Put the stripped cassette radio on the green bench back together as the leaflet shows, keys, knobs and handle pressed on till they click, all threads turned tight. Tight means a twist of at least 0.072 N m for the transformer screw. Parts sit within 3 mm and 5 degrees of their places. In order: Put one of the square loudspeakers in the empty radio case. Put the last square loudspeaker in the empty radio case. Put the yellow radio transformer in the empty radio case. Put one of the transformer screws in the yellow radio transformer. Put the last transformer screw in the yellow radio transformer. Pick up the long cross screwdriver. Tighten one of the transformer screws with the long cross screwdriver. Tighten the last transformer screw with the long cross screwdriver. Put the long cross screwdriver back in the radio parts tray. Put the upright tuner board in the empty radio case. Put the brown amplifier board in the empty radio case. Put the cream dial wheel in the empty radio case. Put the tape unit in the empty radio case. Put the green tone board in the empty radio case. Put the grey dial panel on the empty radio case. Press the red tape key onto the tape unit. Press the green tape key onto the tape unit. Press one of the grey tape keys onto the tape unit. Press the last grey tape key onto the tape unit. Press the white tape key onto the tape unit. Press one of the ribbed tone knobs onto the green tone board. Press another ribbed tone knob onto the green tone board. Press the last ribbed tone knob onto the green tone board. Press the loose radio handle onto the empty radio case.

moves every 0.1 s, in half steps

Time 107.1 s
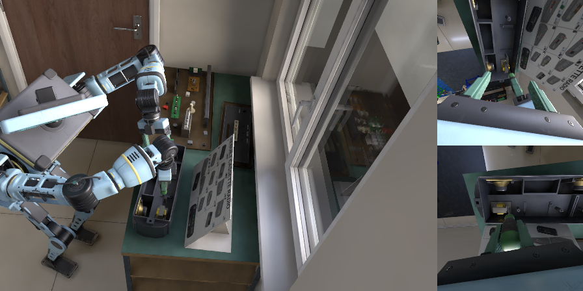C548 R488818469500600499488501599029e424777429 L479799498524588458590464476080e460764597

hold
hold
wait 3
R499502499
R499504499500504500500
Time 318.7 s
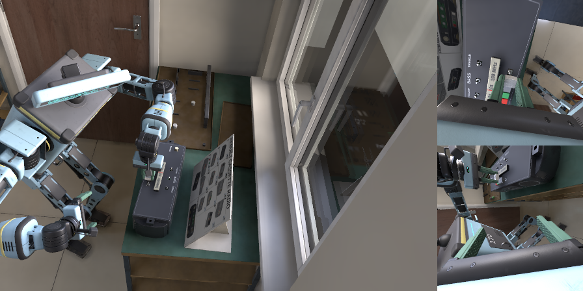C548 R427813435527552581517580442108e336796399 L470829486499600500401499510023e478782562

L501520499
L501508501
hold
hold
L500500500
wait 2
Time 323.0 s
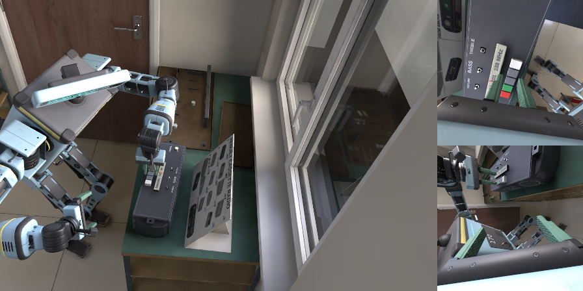C548 R427813435527552581517580443108e336796399 L472830496500600500400500501031e481782572

L529508603500470500500e524496605
L532512617500466500500
L533514623501466501500
L532514620500466503504
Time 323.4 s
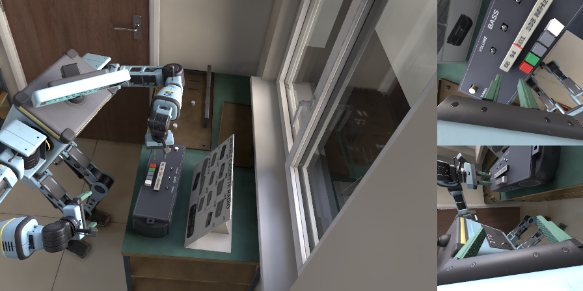C548 R427813435527552581517580443108e336796399 L479832520500600500403500477034e486783596

L534514621501464501500
L534514621501466501500
L534514621500466500500e471512619
L532514620500466500503e463512614
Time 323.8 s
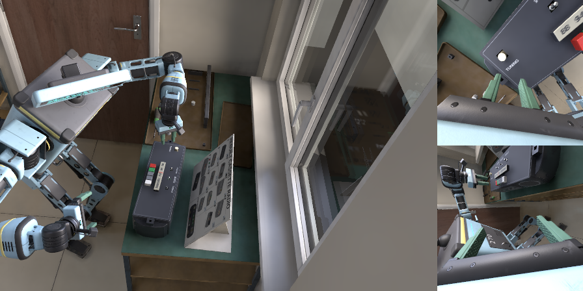C548 R427813435527552581517580443108e336796399 L486836546500600499412500452038e482786624

L532512620501464501500e455512607
L534512621501464501500
L533514623501466499500
L533514623503466500504
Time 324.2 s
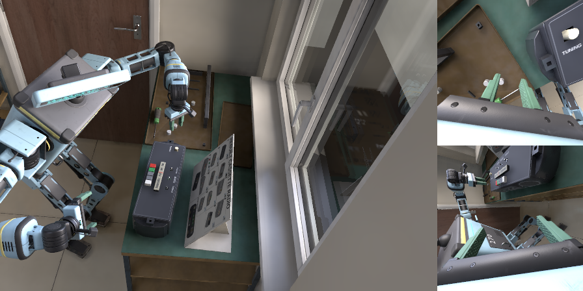C548 R427813435527552581517580443108e336796399 L492838570500600499426499433041e470790647

L534512621501466501500
L534514621500466500500
L534514621501464499500
L532514620503464500503
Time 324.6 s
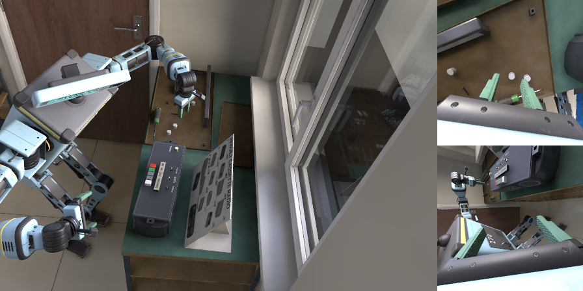C548 R427813435527552581517580443108e336796399 L500841596500600499446499416045e456794662

L532512620501466501500
L532514620500466500500
L532514620501466499500
L529514609501470499503
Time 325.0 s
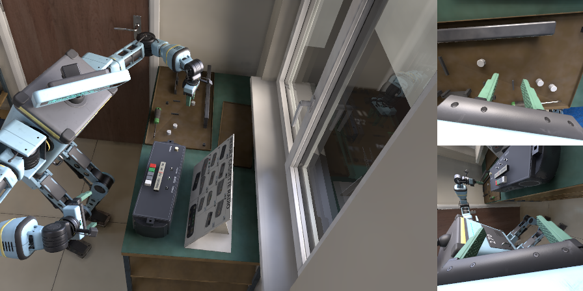C548 R427813435527552581517580443108e336796399 L508844626499600500473499404048e445796670

L525516589501474499500
L519524565501480499500
L513536546501486501500
L507542528
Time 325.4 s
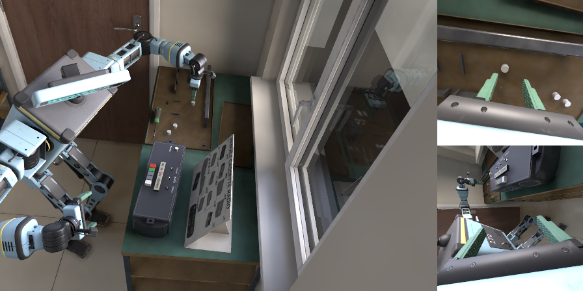C548 R427813435527552581517580443108e336796399 L512850641499600500488500401051e441797672

L503540511501498499500
L500530503
L499514501
hold
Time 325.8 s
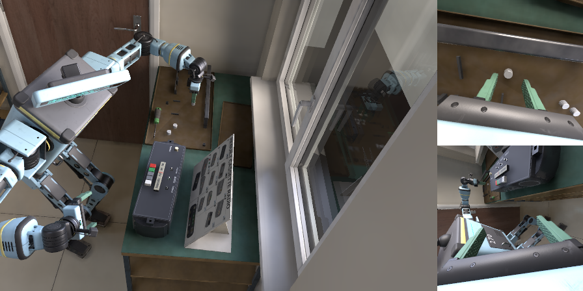C548 R427813435527552581517580443108e336796399 L512856643500600500489500401051e441798672

hold
L501500499
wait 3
L499504501500498500495
L497510503500498500485
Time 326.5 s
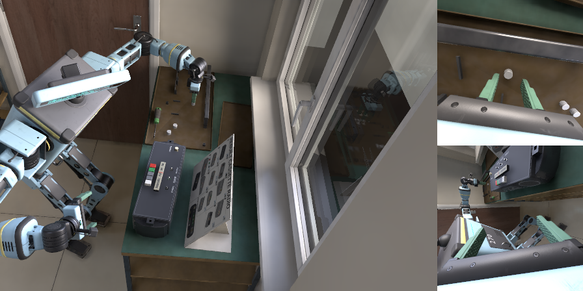C548 R427813435527552581517580443108e336796399 L512857643500600500490500401039e441798672

L496518504
L497526506
L499532504
L499534501
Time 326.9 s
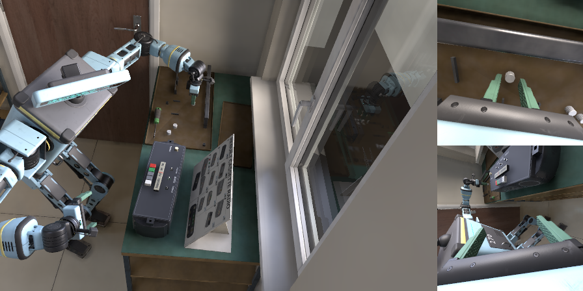C548 R427813435527552581517580443108e336796399 L512863644500600500490500401036e441798672

L500530500
L500522500
L500512500
hold
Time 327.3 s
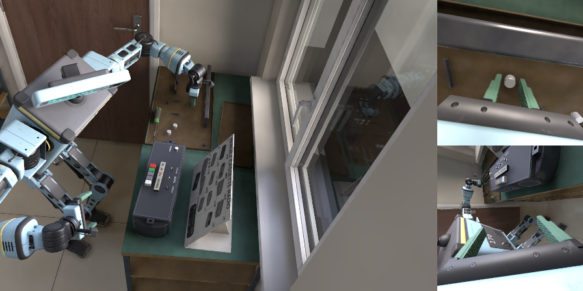C548 R427813435527552581517580443108e336796399 L512867644500600500490500401036e441799672

hold
L500500500500498500476
hold
hold
hold
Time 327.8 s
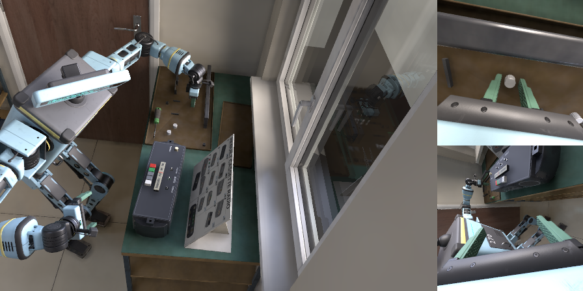C548 R427813435527552581517580443108e336796399 L512867644500600500491500400036e441799672

hold
hold
hold
hold
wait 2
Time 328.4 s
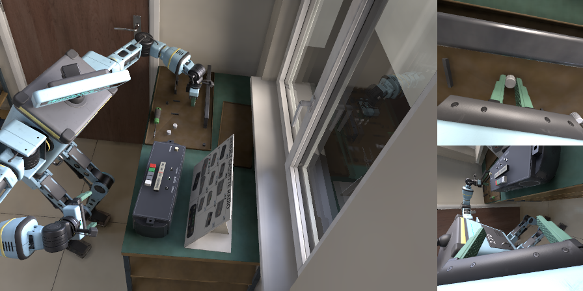C548 R427813435527552581517580443108e336796399 L512867644500600500491500400021e441799672

L500480500
L500462497500502500500
L499448489500504500500
L497446476500508500500
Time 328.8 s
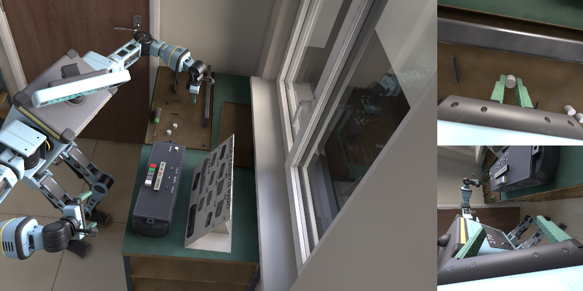C548 R427813435527552581517580443108e336796399 L512860643500600500489500401021e441798672

L495452458500514500500
L492462440499520501500
L488470417499528501500
L486474396500534500500
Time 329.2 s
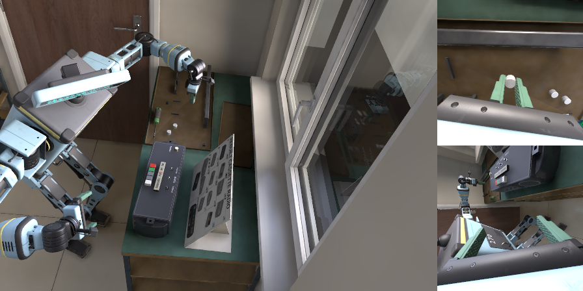C548 R427813435527552581517580443108e336796399 L510851630500600500475500403021e444797670

L485474385500538500500
L483472381499538501500e556492464
L485472379499538501500e561486455
L483472381500540500500
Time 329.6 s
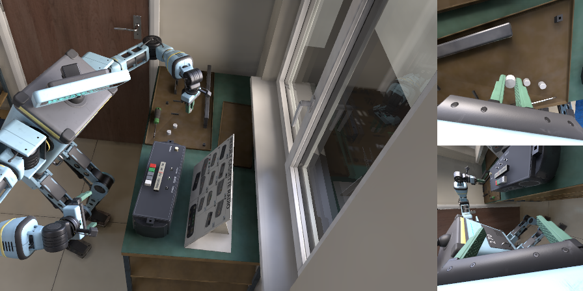C548 R427813435527552581517580442108e336796399 L506845604500600500448500415021e456796662

L483474381500540500500
L483472381500538500500
L483472381499538501500
L483474381499540501500
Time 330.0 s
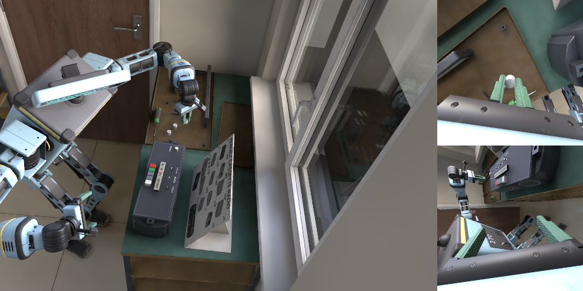C548 R427813435527552581517580442108e336796399 L503839578500600500425500434021e470794647

L483474381500540500500e556482410
L485472379499540499500e548476407
L483472381499540499500
L483472381500538500500
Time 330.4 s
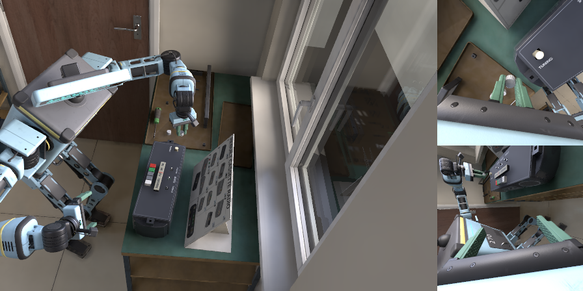C548 R427813435527552581517580442108e336796399 L499833552500600500409500459021e481790626

L483472381500538500500
L485472382499538499500
L485474385499538499500
L484476389500538500500
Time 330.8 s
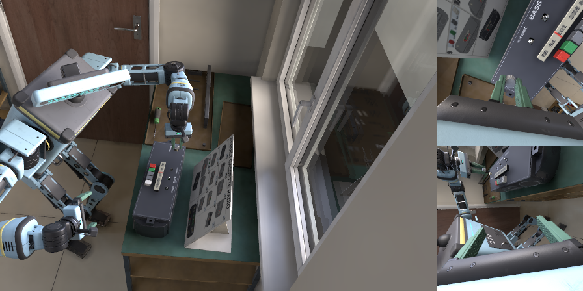C548 R427813435527552581517580442108e336796399 L495827526500600501401500487021e486787601

L486484407500530500500e496484411
L490496430499522499500e495490434
L493512454497516500500e496500459
L495528469497512500500
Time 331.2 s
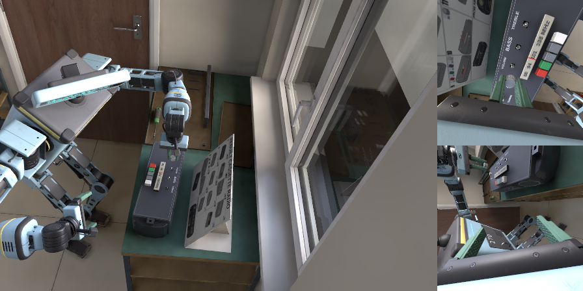C548 R427813435527552581517580443108e336796399 L493826510500600501400500506021e485785585

L499536483
L500536494500502500500
L500522500
L500508500
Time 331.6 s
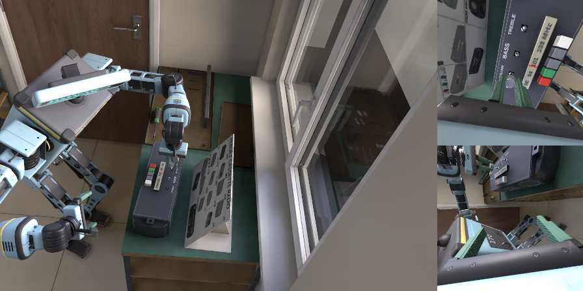C548 R427813435527552581517580443108e336796399 L493832508500600500400500509021e485788584

hold
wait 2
L500502500
L499506499
L499510499501500499500
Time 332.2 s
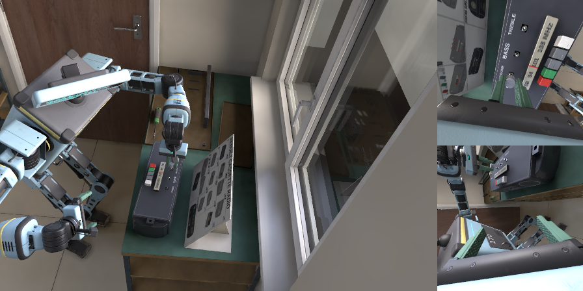C548 R427813435527552581517580443108e336796399 L493833508500600500400500509021e485788584

L499510499
L500508500
L500508500
L500508500
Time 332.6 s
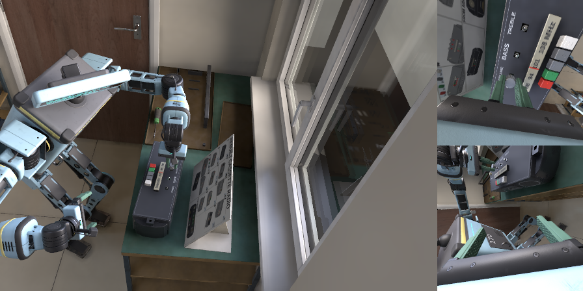C548 R427813435527552581517580443108e336796399 L492835508501600501400501509021e485789584

L500508500
L500508500
L500508500
L500500500
hold
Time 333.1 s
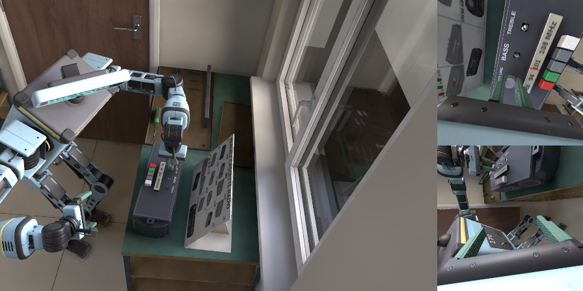C548 R427813435527552581517580443108e336796399 L492836508501600500400501509021e485790584

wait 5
L500502500
L500506500
L500508500
L500510500
hold
hold
L500508500
L501508501
hold
L501508499
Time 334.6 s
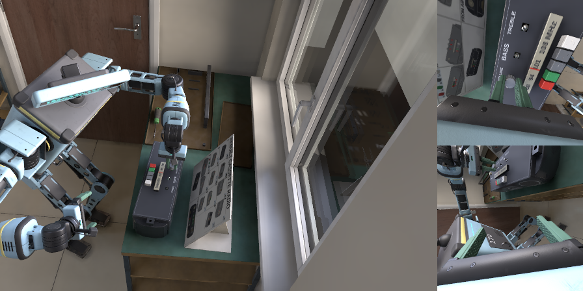C548 R427813435527552581517580443108e336796399 L492836508501600500400501509021e485790584

L500508497
L499508499
L497508500
hold
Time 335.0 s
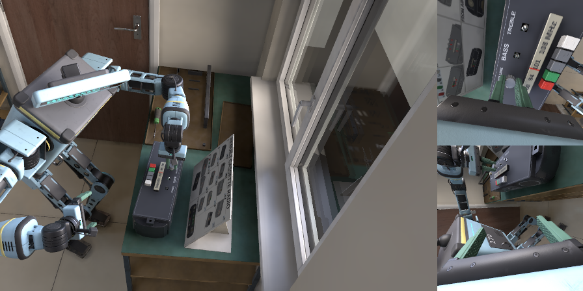C548 R427813435527552581517580443108e336796399 L492836508501600500400501509021e485790584

hold
L500508503
hold
L502508504
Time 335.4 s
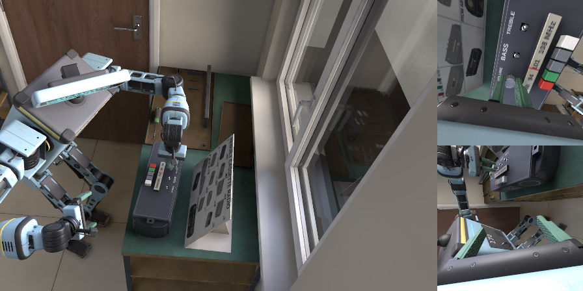C548 R427813435527552581517580443108e336796399 L492836508501600500400501509021e485790584

L504508504
L506508505
L504508504
L504508501
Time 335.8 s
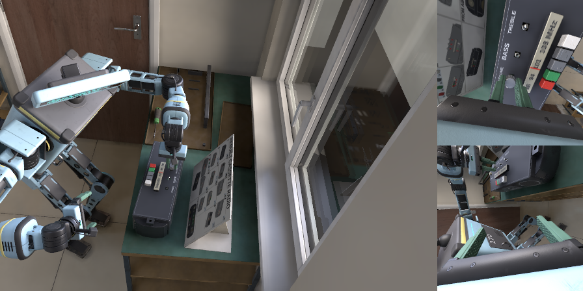C548 R427813435527552581517580443108e336796399 L493836508501600500400501509021e485790584

hold
L504508498
L501508496
L498508496
